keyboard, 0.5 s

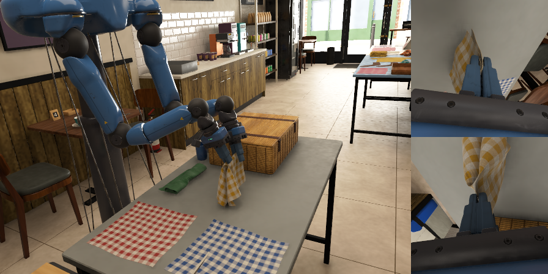R 45 490 1077, 42 91 -3, -77 37 52, 2. L 97 521 1143, 20 91 -37, 77 -38 -52, 7. Base. Camera 1451, -3 34 94, 100 7 0

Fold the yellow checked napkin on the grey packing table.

R> a26 f25 w15 k3 l5 z3 L> a23 f24 w13 k2 l5 x1
